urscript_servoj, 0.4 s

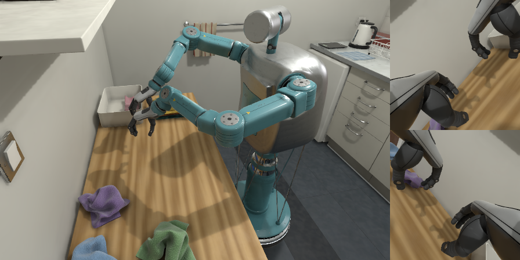R joints 116 27 -121 91 59 -43 74, 636 -108 186, 14 3 -99, 97 21 14, 44, tips 15 17 125, 21 76 125, 4 76 125. L joints 87 20 -79 84 42 -68 56, 640 42 183, 13 -3 -99, -97 20 -13, 44, tips 15 -18 125, 21 -77 125, 4 -76 125. Torso joints 276. Base. Camera 615 915 772, -19 -81 -56, -97 22 0
servoj([2.0215, 0.4669, -2.1102, 1.5890, 1.0265, -0.7447, 1.2866]) # right
rq_move(138) # right
set_thumb([0.015, 0.017, 0.125]) # right
set_index([0.021, 0.076, 0.125]) # right
set_middle([0.004, 0.076, 0.125]) # right
servoj([1.5228, 0.3422, -1.3832, 1.4595, 0.7401, -1.1884, 0.9837]) # left
rq_move(139) # left
set_thumb([0.015, -0.018, 0.125]) # left
set_index([0.021, -0.077, 0.125]) # left
set_middle([0.004, -0.076, 0.125]) # left
set_torso([0.276])
set_base([0.000, 0.000, 0.0000])

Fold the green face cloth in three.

servoj([2.0204, 0.4704, -2.1109, 1.5881, 1.0272, -0.7405, 1.2838]) # right
set_middle([0.005, 0.077, 0.125]) # right
servoj([1.5238, 0.3367, -1.3844, 1.4538, 0.7397, -1.1895, 0.9831]) # left
set_index([0.021, -0.076, 0.125]) # left
set_base([-0.009, 0.057, -0.0001])
